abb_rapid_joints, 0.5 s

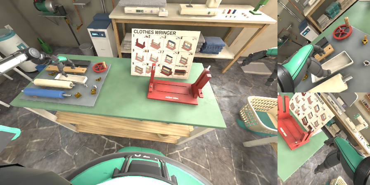R joints 65 94 -58 103 102 -56 -14, 465 -436 253, 0 1 -100, 93 36 0, 96, tips 15 -12 123, 21 106 124, 4 106 125, -13 107 122, -28 104 102. L joints 56 68 -60 64 92 -42 -16, 563 530 85, 0 -1 -100, -100 6 0, 64, tips 15 -7 124, 24 -86 125, 6 -87 125, -10 -41 66, -21 -39 59. Torso joints 282. Base. Head 6 50. Camera 113 8 545, 57 7 -82, 11 -99 -1
T_ROB_R: MoveAbsJ [65.4,94.4,-58.0,103.1,102.0,-55.9,-14.2], vmax, fine, tool0;
T_ROB_R: g_MoveTo 96.0;
T_ROB_R: Set_thumb [15.0,-12.1,123.1];
T_ROB_R: Set_index [21.1,105.7,124.2];
T_ROB_R: Set_middle [4.0,106.3,125.3];
T_ROB_R: Set_ring [-12.5,106.7,121.6];
T_ROB_R: Set_little [-28.1,104.4,102.2];
T_ROB_L: MoveAbsJ [56.5,68.5,-60.4,63.6,91.6,-42.3,-16.4], vmax, fine, tool0;
T_ROB_L: g_MoveTo 64.1;
T_ROB_L: Set_thumb [15.2,-7.3,124.5];
T_ROB_L: Set_index [23.8,-86.1,125.3];
T_ROB_L: Set_middle [5.8,-86.6,125.3];
T_ROB_L: Set_ring [-9.9,-40.6,66.0];
T_ROB_L: Set_little [-20.7,-39.1,59.5];
Set_torso [281.6];
Set_base [0.0,0.0,0.0];
Set_head [6.1,49.9];

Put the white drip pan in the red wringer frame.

T_ROB_R: MoveAbsJ [65.4,94.5,-58.0,103.1,102.0,-55.9,-14.2], vmax, fine, tool0;
T_ROB_R: Set_thumb [14.9,-12.0,123.1];
T_ROB_L: MoveAbsJ [54.8,67.2,-59.1,58.7,94.6,-42.1,-22.3], vmax, fine, tool0;
T_ROB_L: g_MoveTo 64.6;
T_ROB_L: Set_thumb [15.3,-7.2,124.5];
T_ROB_L: Set_index [23.7,-85.9,125.4];
T_ROB_L: Set_middle [5.9,-86.5,125.3];
T_ROB_L: Set_ring [-10.0,-40.7,66.1];
T_ROB_L: Set_little [-20.3,-39.0,59.7];
